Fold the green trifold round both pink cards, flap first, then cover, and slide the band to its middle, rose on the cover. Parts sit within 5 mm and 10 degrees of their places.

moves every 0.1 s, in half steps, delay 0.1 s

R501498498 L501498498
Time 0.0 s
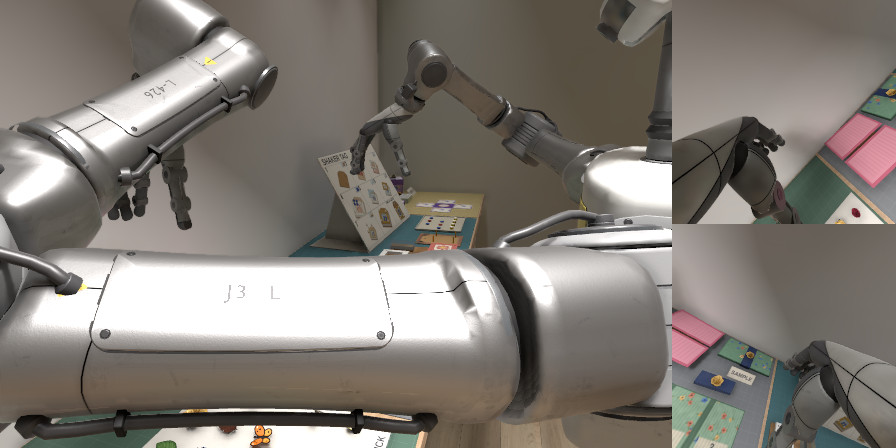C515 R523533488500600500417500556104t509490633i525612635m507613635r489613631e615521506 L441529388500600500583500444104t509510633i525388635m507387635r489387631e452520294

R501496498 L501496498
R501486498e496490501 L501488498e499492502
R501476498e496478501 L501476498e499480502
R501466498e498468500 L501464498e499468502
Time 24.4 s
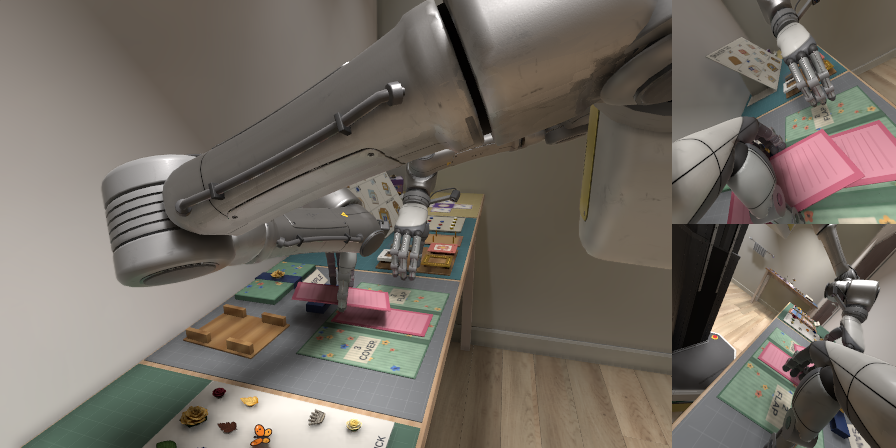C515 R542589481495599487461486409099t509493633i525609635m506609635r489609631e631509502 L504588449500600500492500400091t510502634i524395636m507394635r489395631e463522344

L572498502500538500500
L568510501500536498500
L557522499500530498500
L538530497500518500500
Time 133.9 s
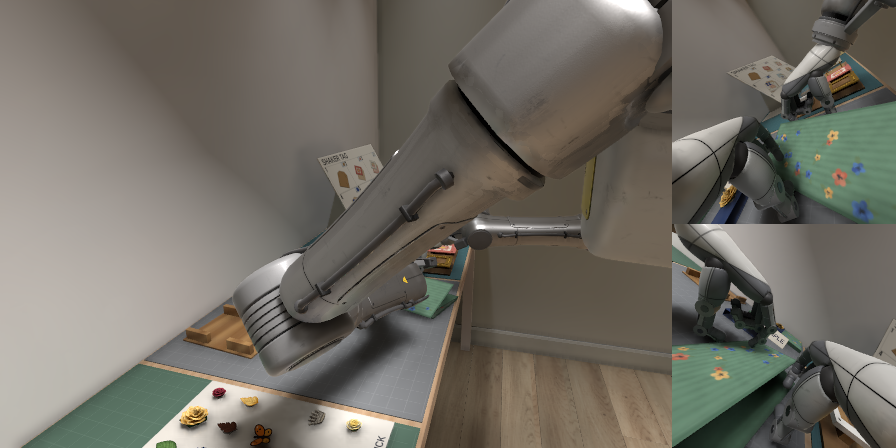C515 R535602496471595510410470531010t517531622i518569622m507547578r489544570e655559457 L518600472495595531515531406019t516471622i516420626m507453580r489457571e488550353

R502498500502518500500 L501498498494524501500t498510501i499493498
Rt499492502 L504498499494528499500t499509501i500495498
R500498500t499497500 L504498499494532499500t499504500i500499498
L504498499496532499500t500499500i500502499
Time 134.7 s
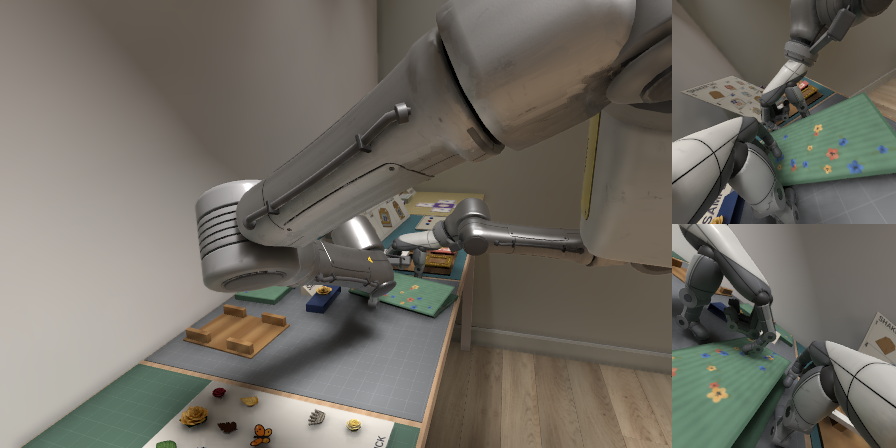C515 R535602497472595513414469540015t516528622i518573624m507547580r489544571e652566447 L520600472506597523475523406029t515480622i516416623m507453580r489457571e476531360

L508502498494530501500
L508502498494530501500i500502501
L505502497496522501500i500502501
L503502497496514501500
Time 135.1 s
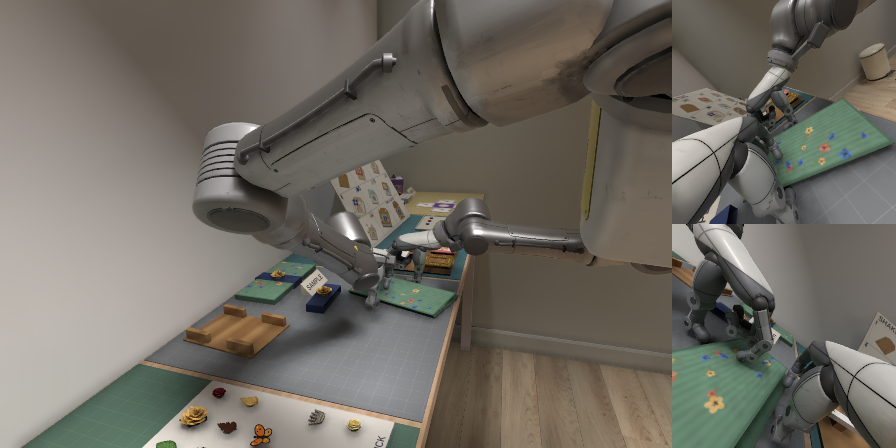C515 R535602497472595513414469540014t516529622i518573624m507547580r489544571e652566447 L522601472509598517455519413028t515480622i516419623m507453580r489457571e475517369

L501504498498510500500
Rt500499500 L501504498498508500500
L501502496
hold
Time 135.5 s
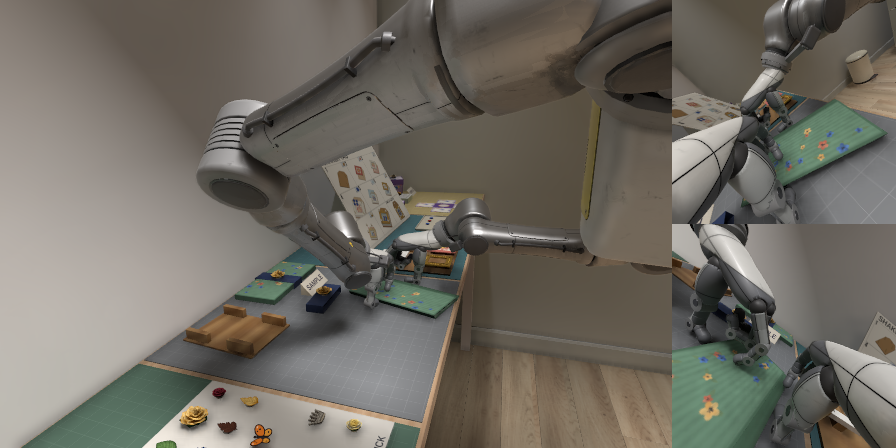C515 R535602496472595513414469540014t516529622i518573624m507547580r489544571e652566447 L522602472510598516449518416028t515480622i517420624m507453580r489457571e476511374

Li500499500
Rt500499500
hold
L502500500
R499498496 L503500503
L503498505502500500500
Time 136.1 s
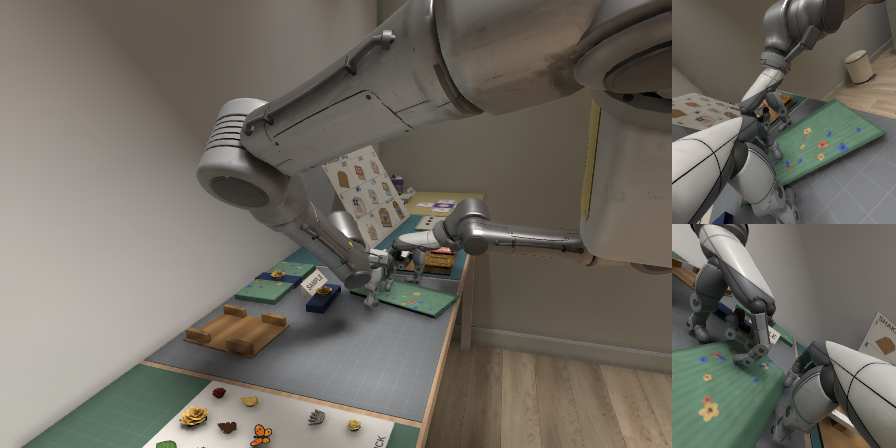C515 R535602496472595513414469540015t516529622i518573624m507547580r489544571e652566447 L522602472510598515449518416028t515480622i517420623m507453580r489457571e476511374

R499498494 L503498505
L501498506504500499500i500499500
R499498494 L501496504503500497500
R499498496499500502500 L502496501503500497500
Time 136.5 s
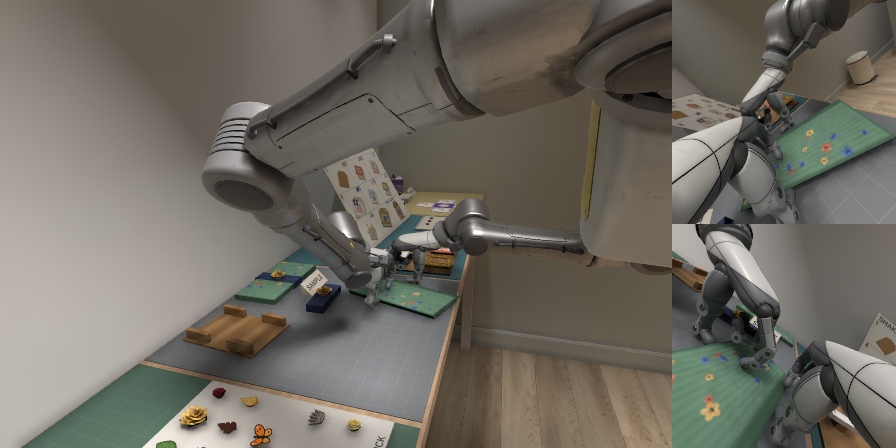C515 R534602496472595513414469540015t516528622i518573624m507547580r489544571e651567447 L522602473510598517449520416028t515480622i517419623m507453580r489457571e477512375

R499498496497500503500 L504496501503500497500
R501498498495500503500 L504498501503500497500t500499500i500501500
R499498496493500506500 L504498501503500497500t500496499i500504499m500500499r500500499
R499498496492500508500 L504498501t501492499i501507499m500500496r500500497
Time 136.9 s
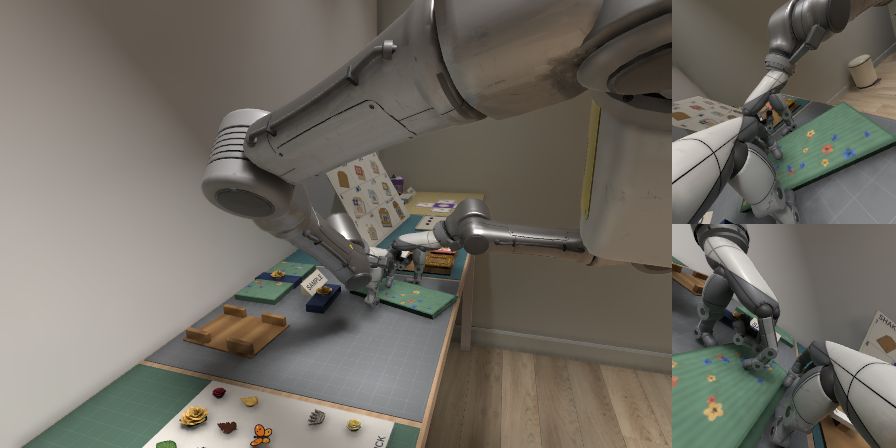C515 R534602496470595510414469541016t516528622i518573624m507547580r489544571e652566447 L523601474513597519449523417030t514482622i517419623m507453580r489457571e477514374

R501496498488500511500t500501500 L504498501504500499500t501491499i501507499r500500497
R501496498487500513500 L504496501t500494499i500503499m500500496r500500497
R499496496485502514500 L504498501501500498500t500496500i500499500m500500497r500500497
R499498496484502512500 L504498501t500497500i499497501m500500497r500500497
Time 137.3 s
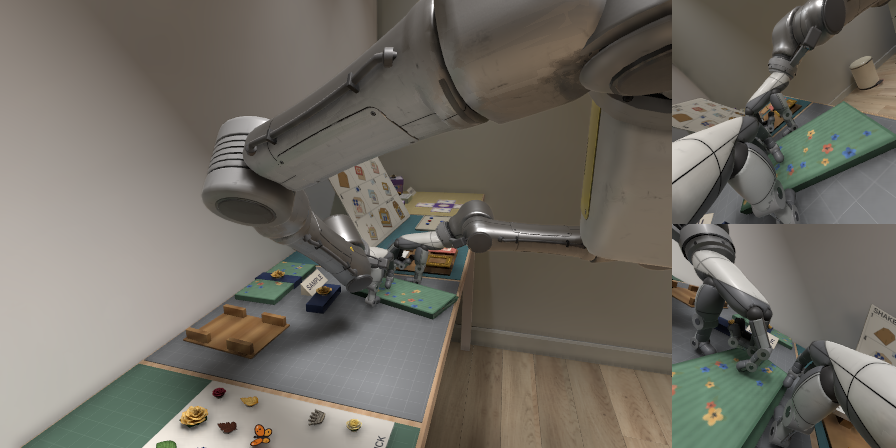C515 R534601496463593502417466544016t516528622i518573624m507547580r489544571e654564449 L523601475513597521450525417026t515481622i518426622m507453576r489456568e477515373

R499498496484500512500t501502500 L506498501t500498500i499494502m500500505r500500504
R499498496485500514500 L506498501502500500500i499493501
R499496496485500514500 Lt501496500i499494501
R499496496486500511500 L504500501t501494500
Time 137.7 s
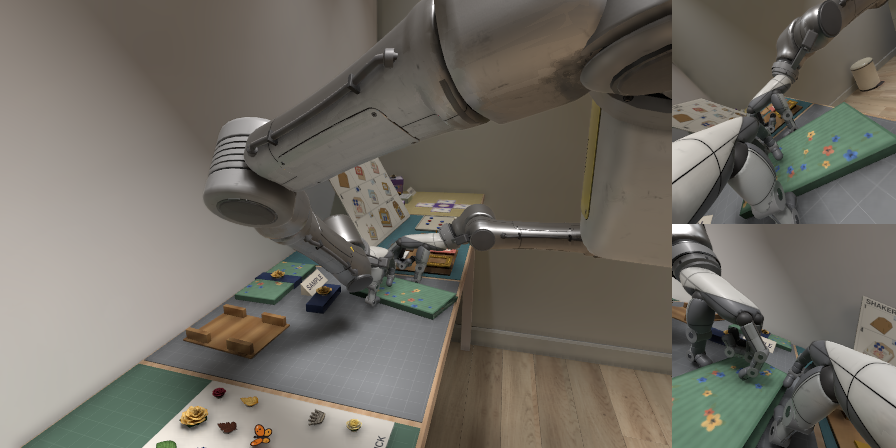C515 R534601496455589492420464548016t516528622i518573624m507547580r489544571e656562451 L524601475514597521450526417032t514484622i517419623m507453579r489457571e477516373

R499498496488500509500 Lt501493500i500499500
Rt501502499 Lt501492500
R499498494i500499499 Lt501491500i500501500
Lt502490499
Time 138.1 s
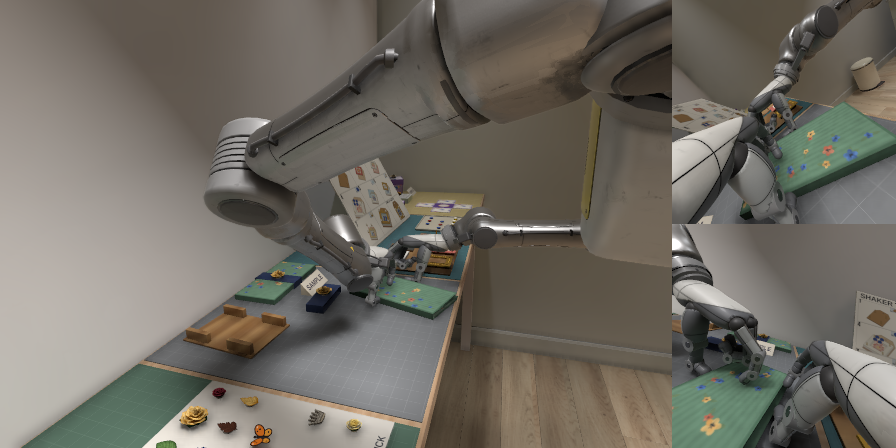C515 R534601495451586486422463550015t516528622i518573624m507547580r489544571e658560454 L524601475514597521450526417033t514484622i516417623m507453580r489456571e477516373

hold
Rt500502500i500500501 Lt502489499
hold
Lt502488499
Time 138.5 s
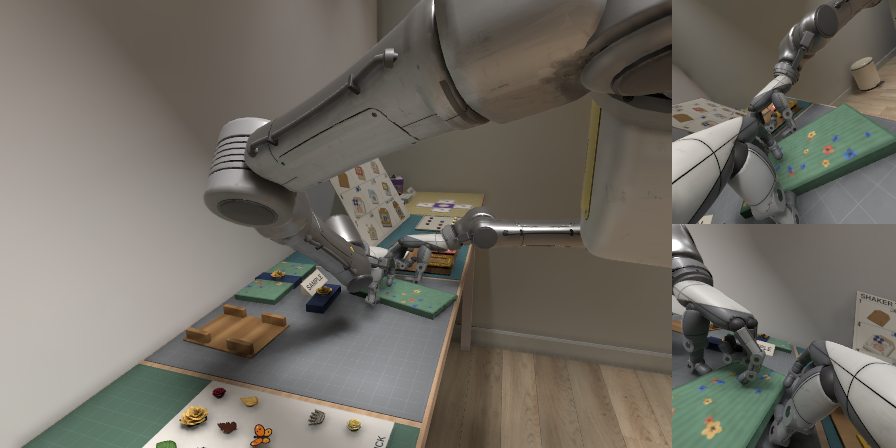C515 R534601495451586486422463550015t516529622i518573624m507547580r489544571e658559454 L523601475514597521450525417031t514483622i516418623m507453580r489456571e477516373

Rt500502501
R496498493 L506498501t502488499
Lt502488499
R496498491 Lt502487499
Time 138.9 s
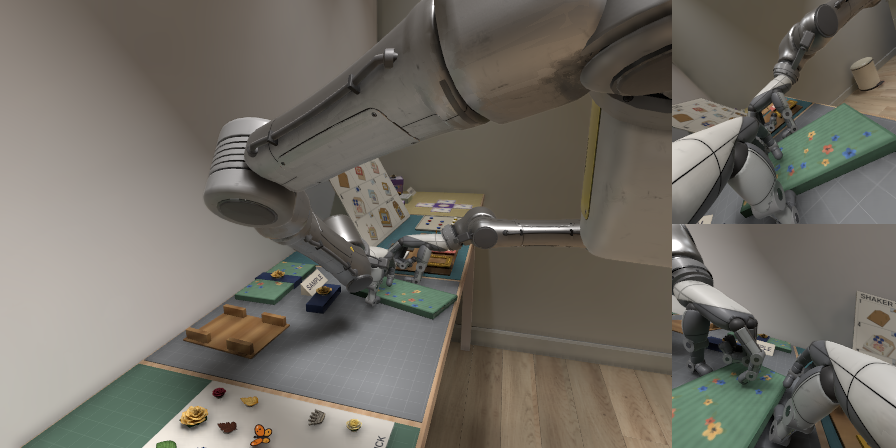C515 R534600495451586486422463550015t516529622i518573624m507547580r489544571e658559454 L523601475514597521450525417030t514482622i516418623m507453580r489456571e477516373

L507498503
R496500491
Rt500501500 Lt502488499
R496498491 Lt502487498
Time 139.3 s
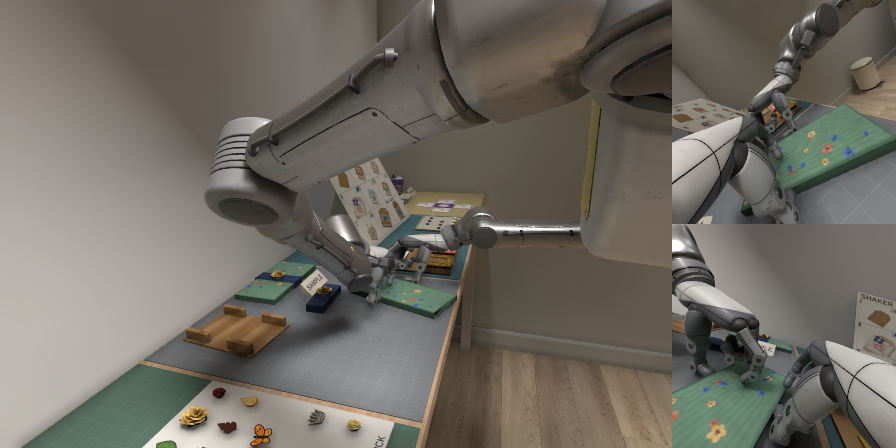C515 R534600495451586486422463550014t516529622i518573624m507547580r489544571e658560453 L524601475514597521450525417029t514481623i516418623m507453580r489456571e477516373

R494498491 L507498503
hold
R493500489
L507498503
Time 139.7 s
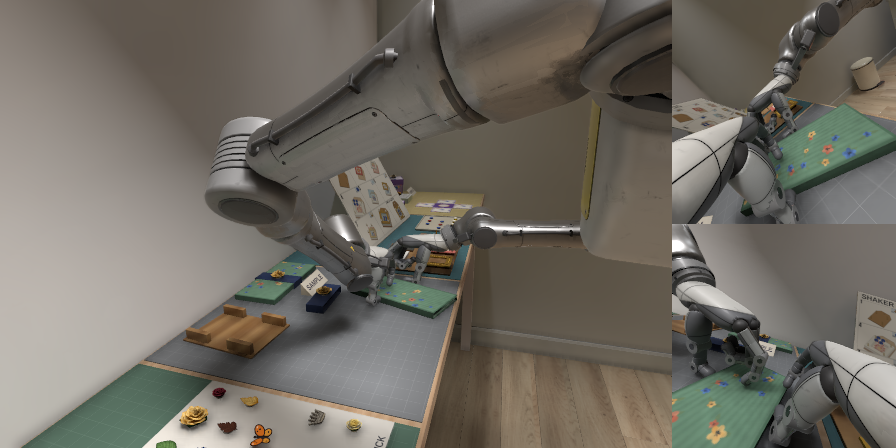C515 R534600495451586486422463550015t516529622i518573624m507547580r489544571e658560453 L524601476514597521450525417029t514481623i516418623m507453580r489456571e478516373

Lt502486498
R495498489 L509498504
hold
R493500489 Lt503485497
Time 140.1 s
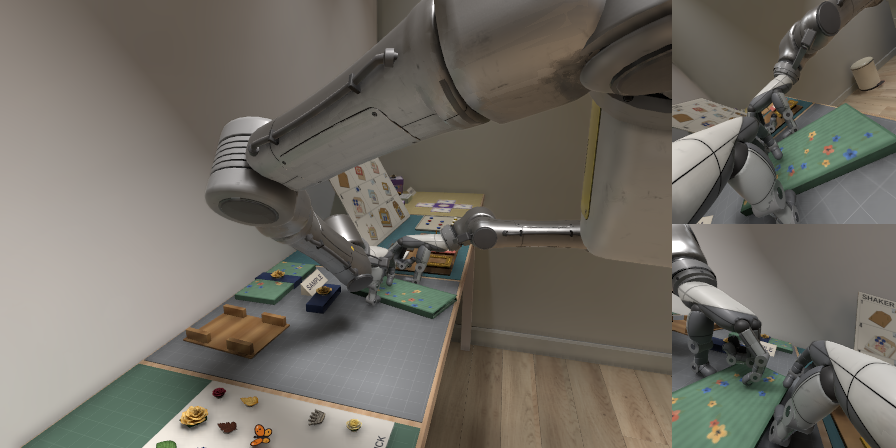C515 R534600494451586486422463550015t516528622i518573624m507547580r489544571e658560453 L524601476514597521450525417030t514482623i516418623m507453580r489456571e478516373

R493500489
Lt503484497
hold
hold
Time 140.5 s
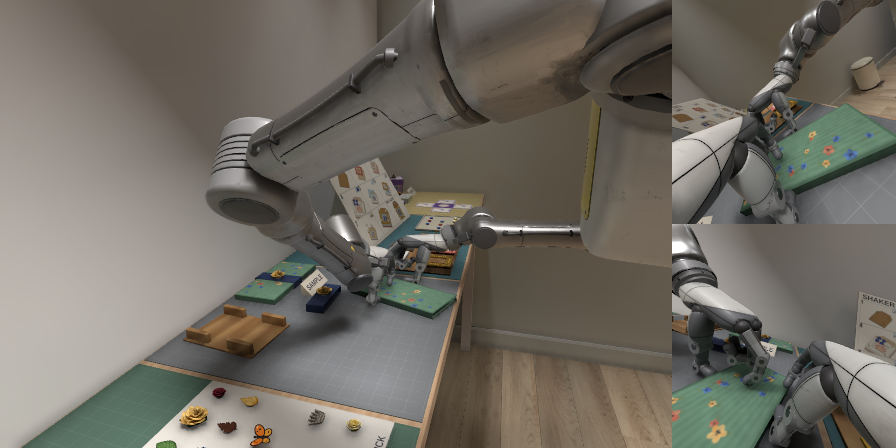C515 R533600494451586486422463550015t516528622i518573624m507547580r489544571e658560453 L524601476514597521450525417030t514482622i516418623m507453580r489456571e478516373

R493500489499496502500 Lt503483497
R491500488499490502500
R491500488500484500500 Lt503482497
R491500488500482500500
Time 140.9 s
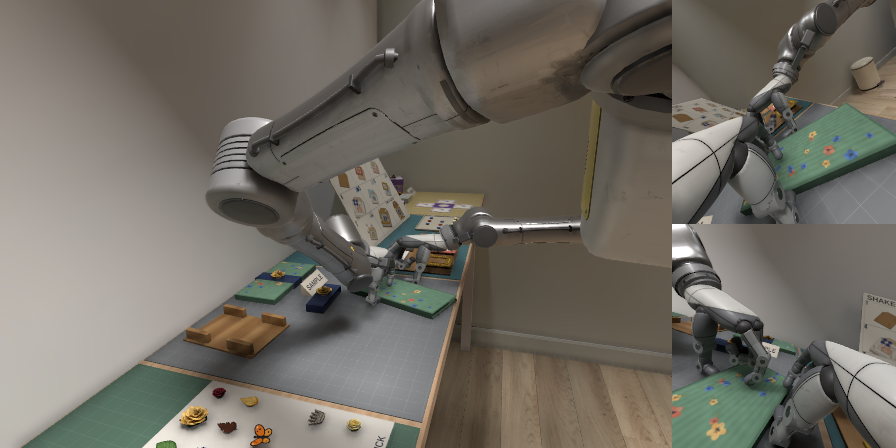C515 R533600494451586483419463546015t516528622i518573624m507547580r489544571e659557457 L523601476514597521450525417030t514482622i516418623m507453580r489456571e478516373

R491500488498480500500
R491500486498480500500t501503501 Lt503481497
R491500486498480500500
R491500486499480502500t501504501 L511498504
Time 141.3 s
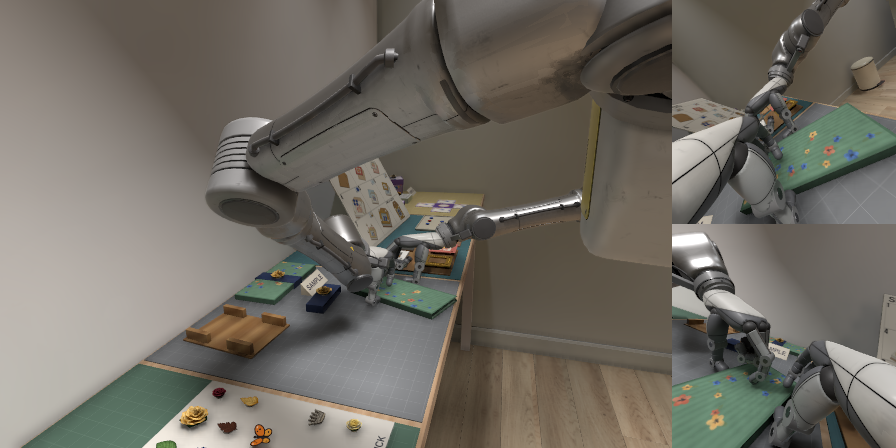C515 R532600493455586476413463533016t516527622i518573624m507547580r489544571e658544472 L523601476514597521450525417030t514482622i516418623m507453580r489456571e478516373

R491500486499482502500t501505501 L512498506
R485500479498484500500
R486502483498486500500t501507501
R489504486500488500500e413400574
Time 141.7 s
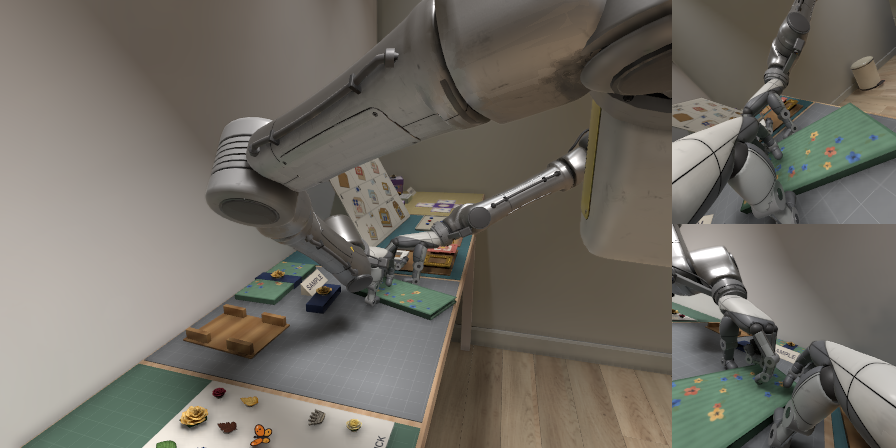C515 R531600491458586470409463520019t515525622i518573624m507547580r489544571e652525489 L523601476513597521450525417032t514484622i516418623m507453580r489456571e478516373

R495504497500490500500t502510500e420420552
R499502494t502510500e451460526
R497500495498498500500t502510500
Rt502510500
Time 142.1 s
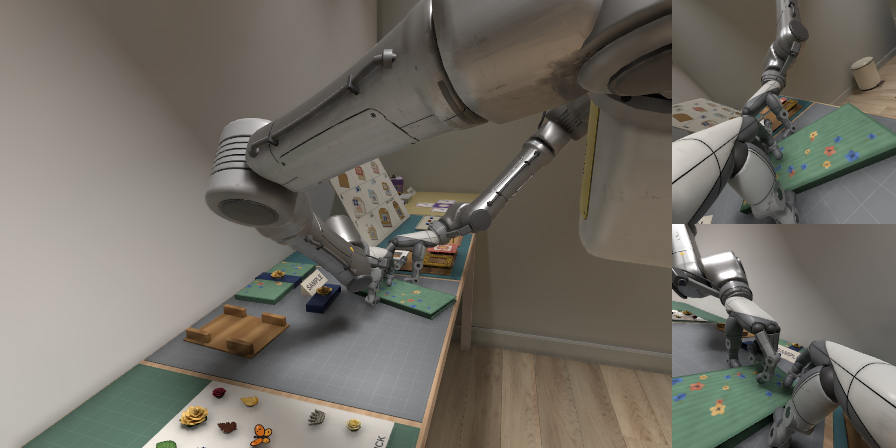C515 R532600492461586467408463515017t516526622i518573624m507547580r489544571e637506501 L523601476514597521450525417030t514482622i516418623m507453580r489456571e478516373

Rt502510500
hold
R491500488t502510499
hold
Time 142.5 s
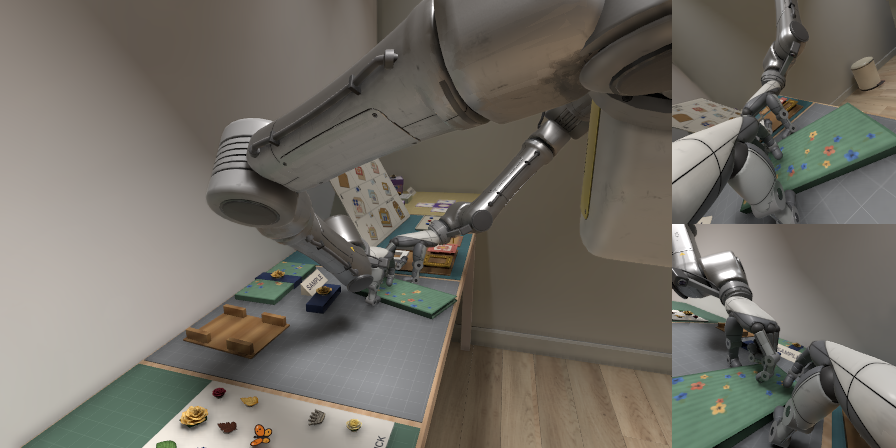C515 R532600492461586467408464514016t516527623i518573624m507547580r489544571e637505501 L524601476514597521450525417030t514482622i516418623m507453580r489456571e478516373

L511496504t503481498
Rt502511499
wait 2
R491500486
Rt502511498 L512498506
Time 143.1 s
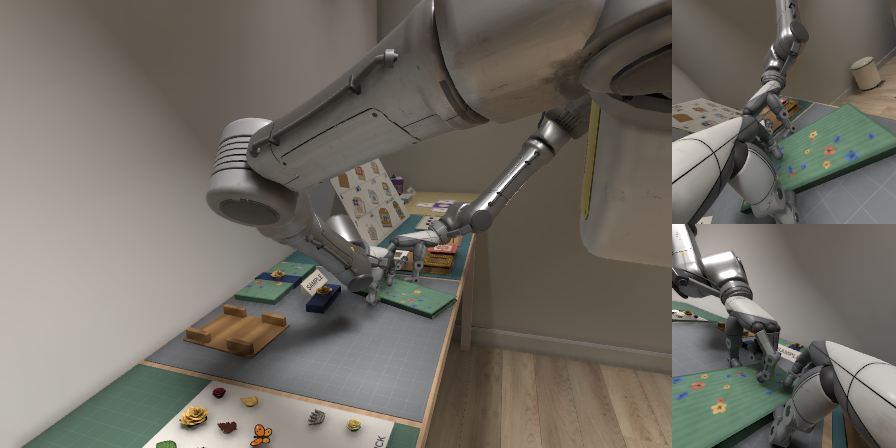C515 R532600492461586467408464514016t516528623i518573624m507547580r489544571e637505501 L524601476514597521450525417030t514482623i516418623m507453580r489456571e478516373

Lt503481497
R489500486 L512496506
Lt504480496
hold
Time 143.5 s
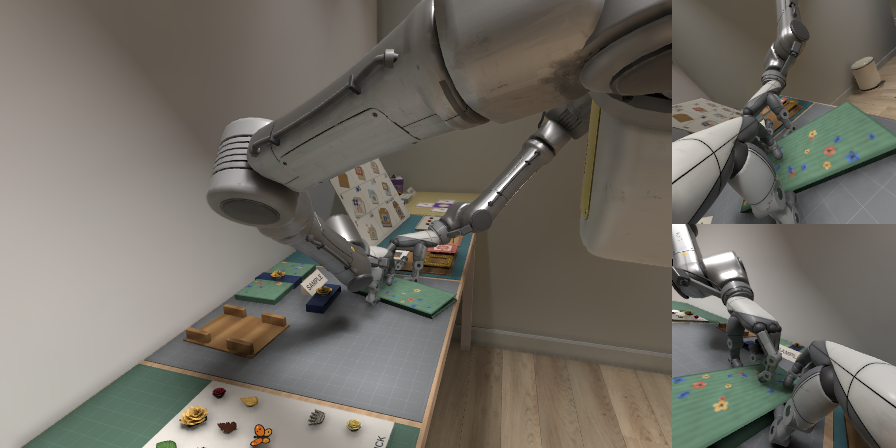C515 R532600492461586467408464514015t516529622i518573624m507547580r489544571e637505501 L524601476514597522450526417031t514483623i516418623m507453580r489456571e478516373

R491502488
Li500501501
Rt502510500
hold
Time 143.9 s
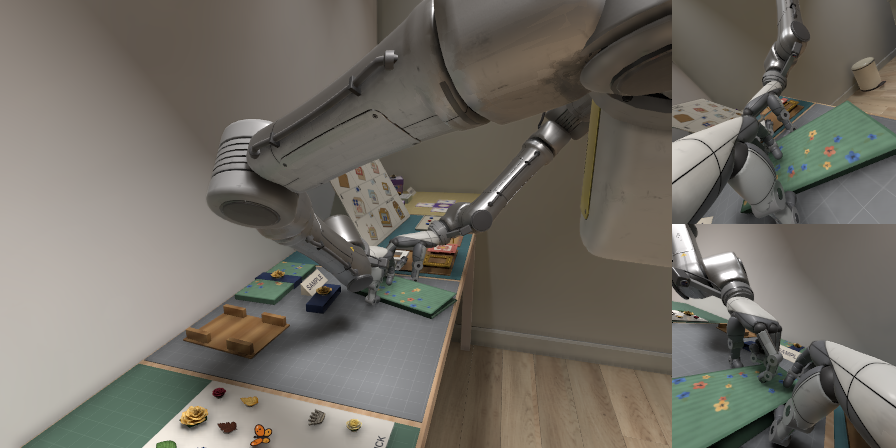C515 R532600492461586467408463514014t516529622i518573624m507547580r489544571e637505501 L523601476514597522450526417031t514483623i517418623m507453580r489456571e478516373

Lt504479495
hold
Ri500500499
R491502488
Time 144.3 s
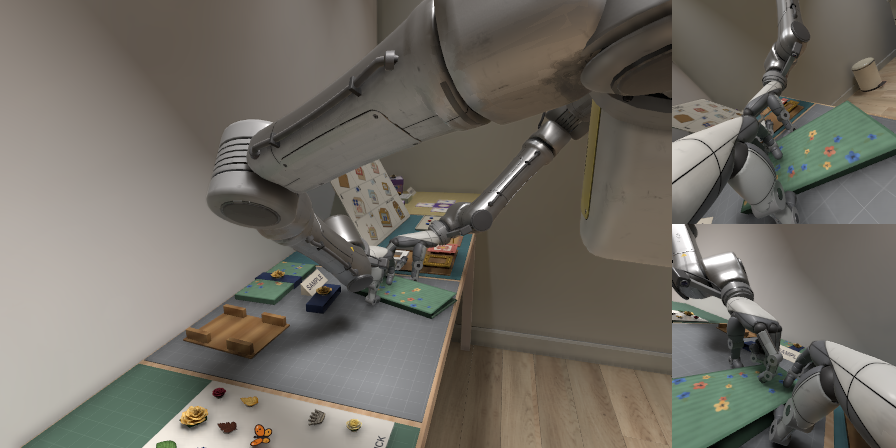C515 R532600492461586467408463514014t516529622i518573624m507547580r489544571e637505501 L524601476514596522450526417031t514483623i516418623m507453580r489456571e478516373

Ri499501500 Lt504479495i500502501
hold
Rt501508499 Li500503501
R494502491 L509500502
R494502493t501507499 Li500504501
Ri499501501 L506502501t504479494
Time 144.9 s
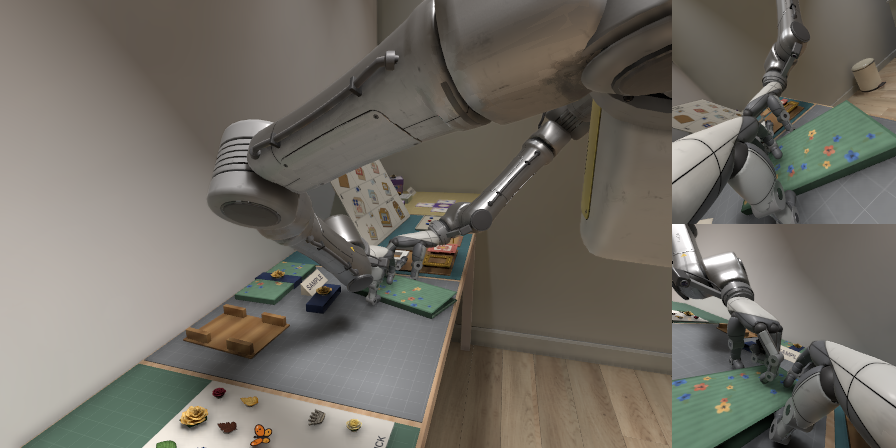C515 R532600491461586467408463514013t516530622i518573623m507547580r489544571e637506501 L524601476514596522450527418031t514482623i516417623m507453580r489456571e478516373

R497502495
R499502496t501506500 L504500499
R500502498t501505500i499500501 L504500499i501506500
R502502500 L504502499
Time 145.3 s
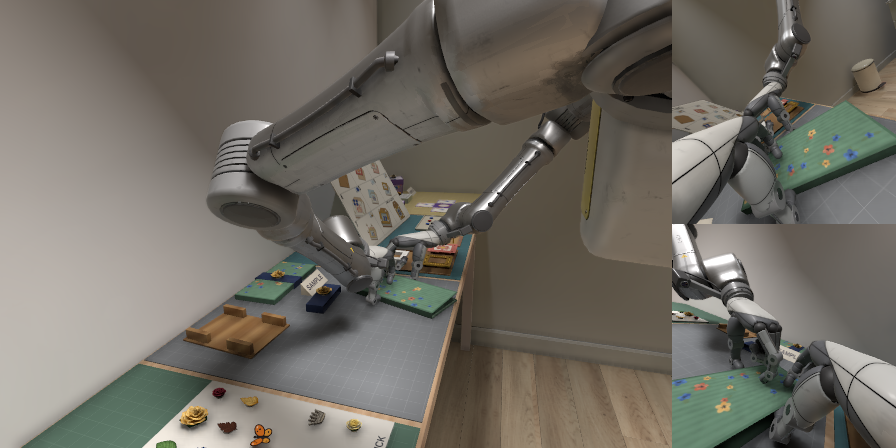C515 R532600492460586467408463514013t516531622i517573623m507547580r489544571e637505501 L524601476515596523450527418030t515480622i516416624m507453580r489456571e478517373

R502502501t501504499 L503502497t503482495i501507500
R502502501t501503499 L501502496t503484495i501508500
R502502501 L499500496i501509500
R504502501t500502500 L499500496t502489497
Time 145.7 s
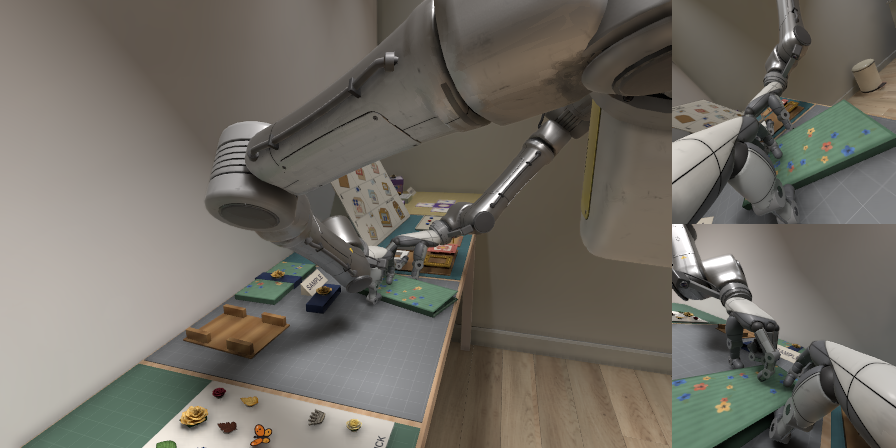C515 R533600493460585466408463514013t516531622i517574624m507547580r489544571e637505501 L523601476515596523450527418024t516475621i516417624m507453580r489456571e477517372

R504502501 Lt502492498
R504502501t500501500i499499501 L499502496t501495499
R505502503i500498501 L499502494t500497499i500504499
R505502503t500500499 Lt500499500i500503499
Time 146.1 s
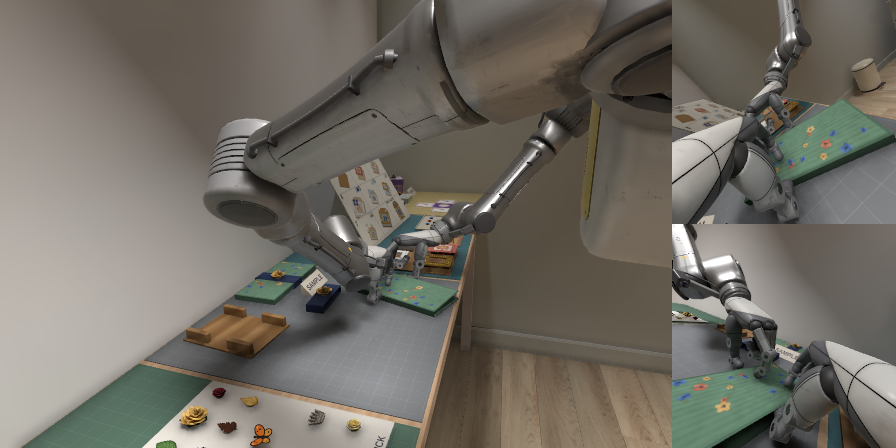C515 R533600493460585467408462514013t516531623i517574624m507547580r489544571e637504501 L523601476515596522450527418017t517470620i517421624m507453580r489456571e477516372

R507502503 Lt499504501
Rt500499499 L497500497t498510503i500500499
Ri499498500 L497500495500500500500t498510502i500499500
Li500498500
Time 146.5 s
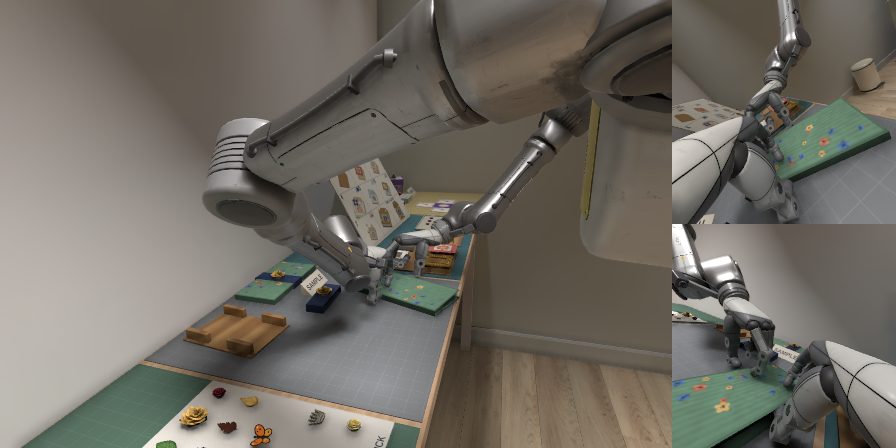C515 R534600494459585467409462515014t516530623i518573624m507547580r489544571e637504501 L523601475514597522450526418019t516473621i517423623m507453580r489456571e477516372

Li499497501
Rt500500499i500498500
Li500497500
R503502497500500500500t500500499 Li500497500
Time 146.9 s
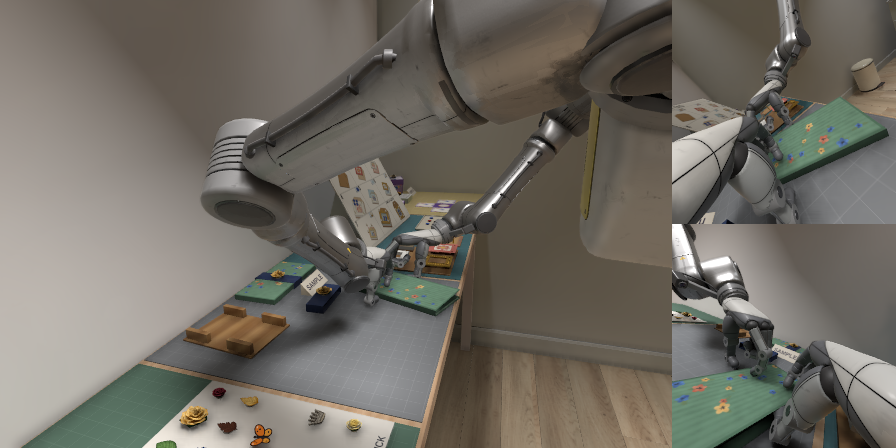C515 R534600494460585467409462515014t516529622i517573624m507547580r489544571e637504501 L522601475515596522450526418026t515479622i517421623m507453580r489456571e477516372

R503502497501500504500i500499500
R503500497502500508500 Li500500501
R503498495502500510500 L501496498
R503498495503500512500
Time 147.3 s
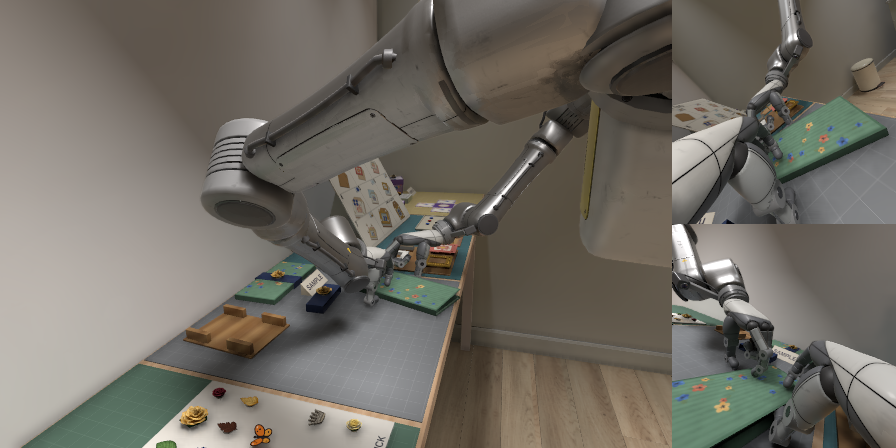C515 R534600494457584467410459515014t516529621i517573624m507547580r489544571e638504501 L522601475515596522450526418028t515479622i517418623m507453580r489456571e477516372

R503496495503500512500t500500501 L501496498
R503496495502500510500t500499501i500501500
R501498498501500506500
R504500501 Li499500499
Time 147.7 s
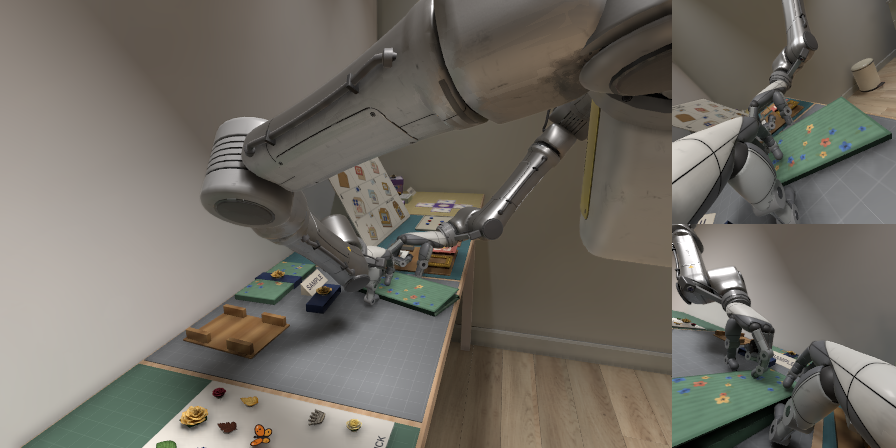C515 R535599494450581468413452514013t516530621i518572624m507547580r489544571e639506500 L522601475515596522450526418027t515479622i517419624m507453580r489456571e477516372

R505500503t500498501
R505500505
R507498503
R507498503t500498501
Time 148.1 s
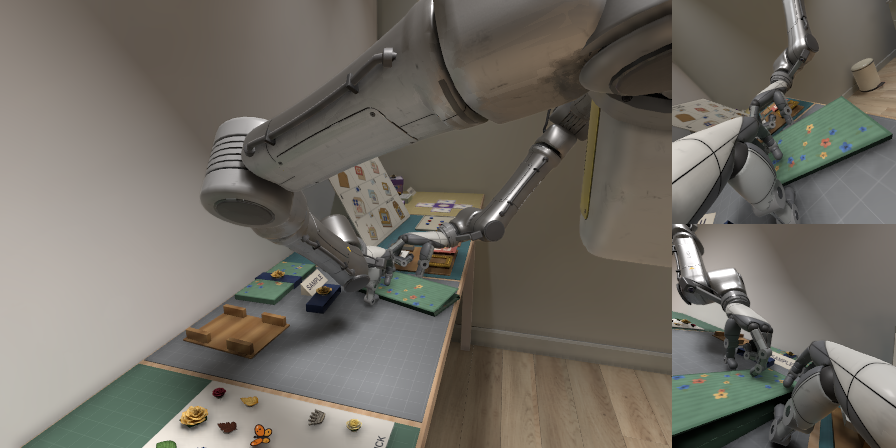C515 R535599495450580468414452514014t516529622i518573624m507547580r489544571e639506500 L522601475515596522450526418027t515479622i517419623m507453580r489456571e477516372

R505498503t500499501
R505498503t500501500
R504498501 Li500500501
hold
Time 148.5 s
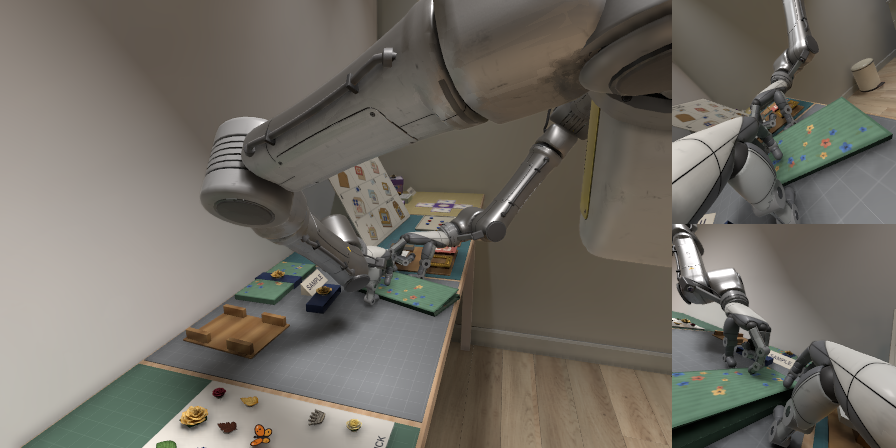C515 R537599497450580468414451514016t516528623i518573624m507547580r489544571e639506500 L522601475515596522450526418027t515479622i517419623m507453580r489456571e477516372

hold
Li500500499
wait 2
R511490495
R523484493502502501500
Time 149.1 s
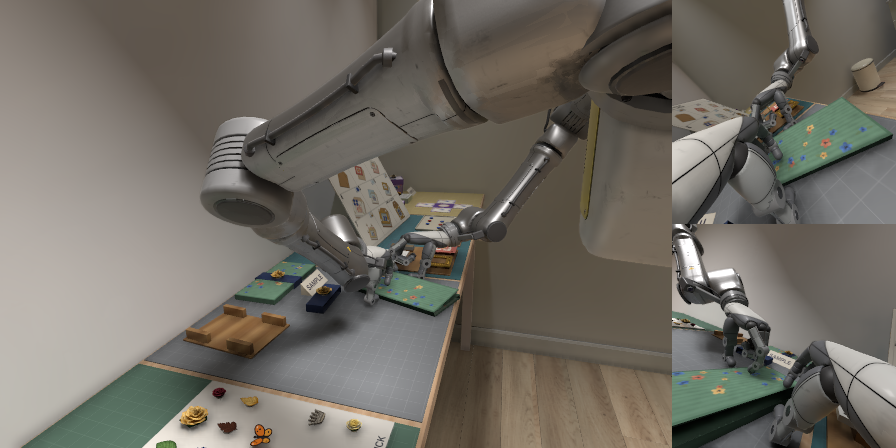C515 R537599497450580468414451514015t516529622i518573624m507547580r489544571e639505500 L522601475515596522450526418027t515479622i517419623m507453580r489456571e477516372

R535484482508506508500
R544488467516510515500e547500483
R548492460523514519500e547504481
R548496458525516521500
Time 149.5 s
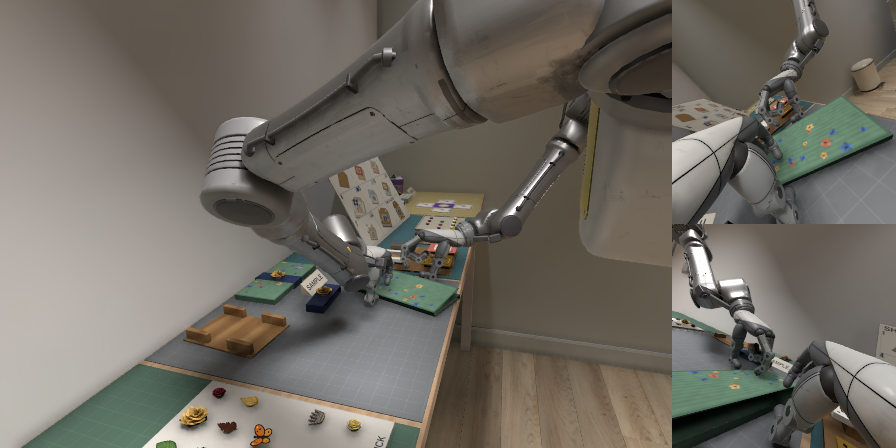C515 R543596494444579475417446514015t516529622i518573624m507547580r489544571e647503498 L522601475515596522450526418027t515479622i517419623m507453580r489456571e477516372

R546498458526516523500
R546498458526514523500 Li500500501
R546500458526514523500
R545500457526516523500
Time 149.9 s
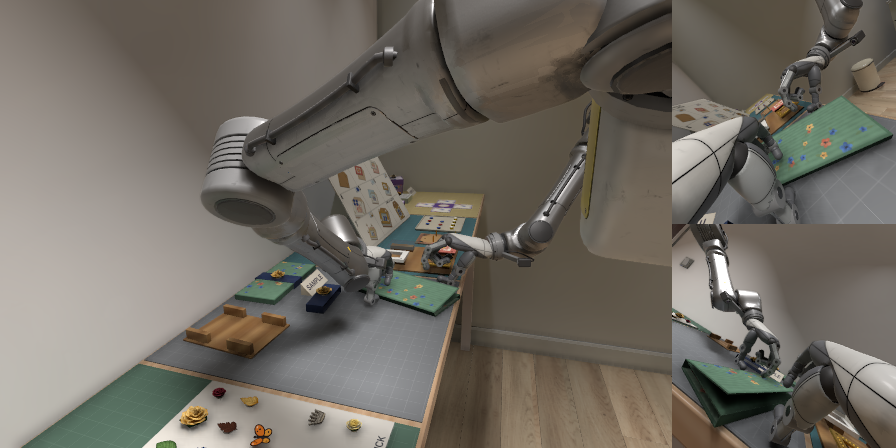C515 R554595486429570500430429511015t516529622i518573624m507547580r489544571e656506494 L522601475515596522450526418027t515479622i517419623m507453580r489456571e477516372

R545500457526516523500
R544498459525514521500
R535500465521512518500
R527500473516510515500e508530484
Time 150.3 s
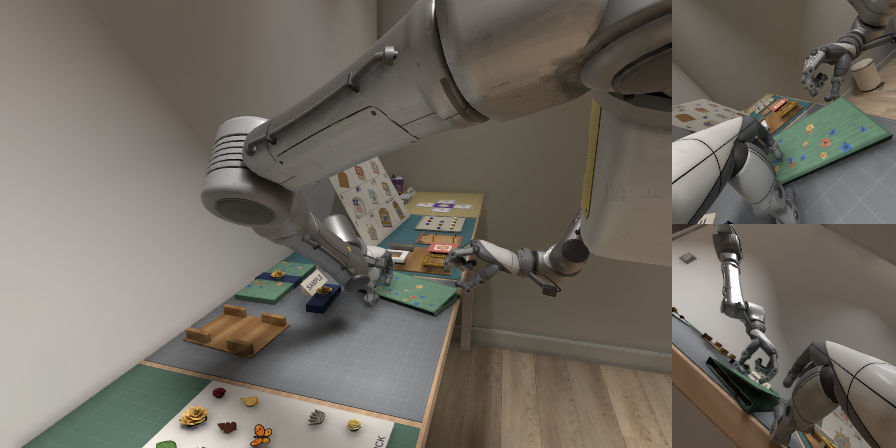C515 R563595479420557520442418504015t516529622i518573624m507547580r489544571e663514488 L522601475515596522450526418027t515479622i517419624m507453580r489456571e477516372

R515500484e501518494
Re500508498
hold
Li500500499
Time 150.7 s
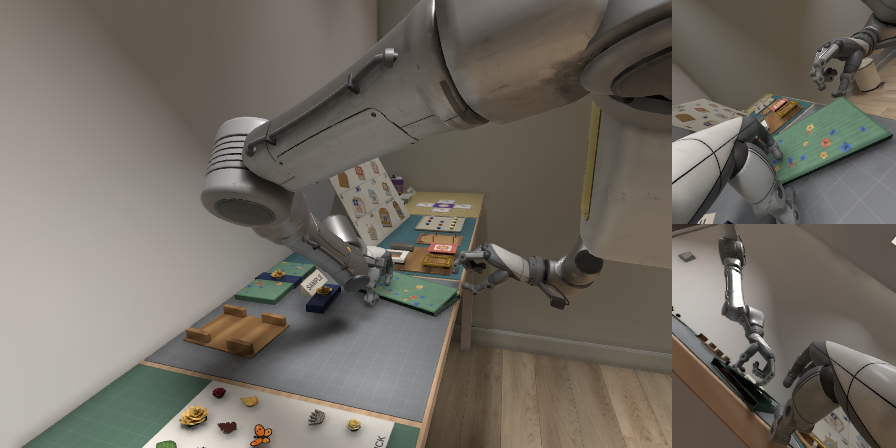C515 R566595477419552526447415502015t516529622i518573624m507547580r489544571e664518485 L522601475515596522450526418027t515479622i517419624m507453580r489456571e477516372

hold
R499498496e479494515
Re459490528
Re449486535
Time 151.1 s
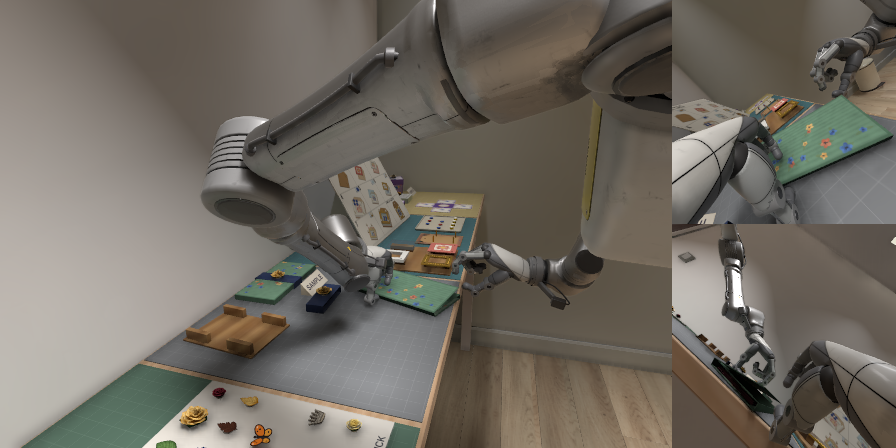C515 R566595476418552525447415502015t516529622i518573624m507547580r489544571e663517486 L522600475515596522450526418027t515479622i517419623m507453580r489456571e477516372

Re448488533 Li500500501
Re448488531
Re445492527
Re442492526
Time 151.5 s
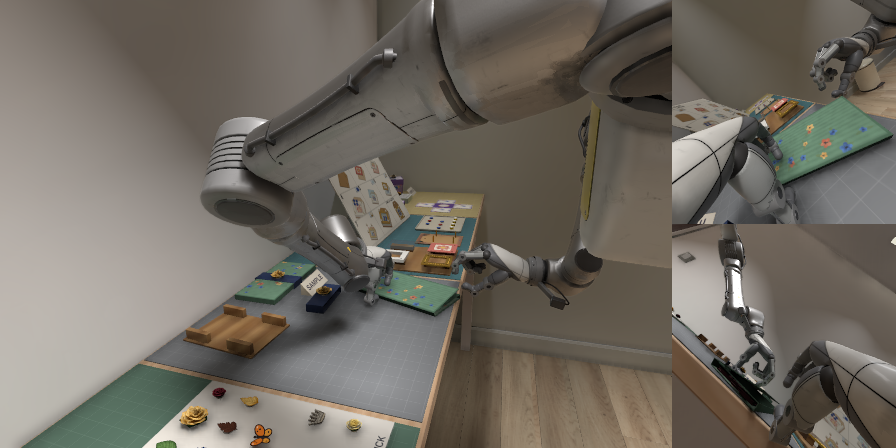C515 R566595476418552525447415502015t516529622i518573624m507547580r489544571e652514493 L522601475515596522450526418027t515479622i517419624m507453580r489456571e476516372

Re438494525
R500498498e443494521
Re464496513
hold
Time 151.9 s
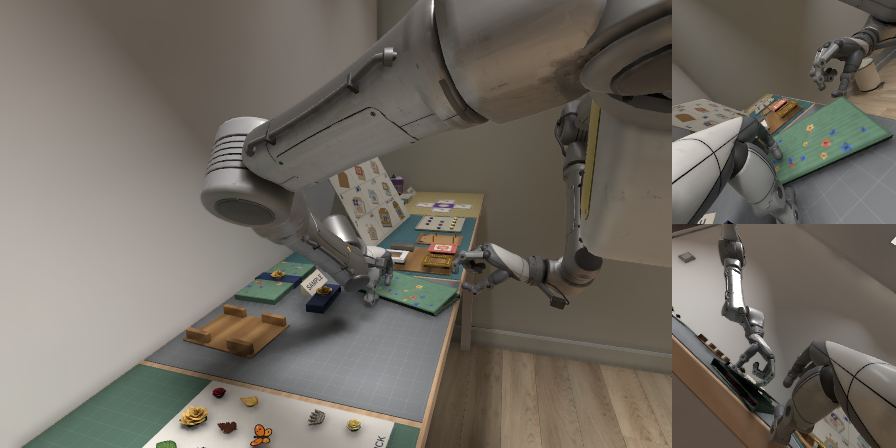C515 R566595477418552525447415502015t516529622i518573624m507547580r489544571e641513498 L522601475515596522450526418027t515479622i517419624m507453580r489456571e477516372

hold
R499494506494504493500
R497492515488506484500
R495490522484508477500
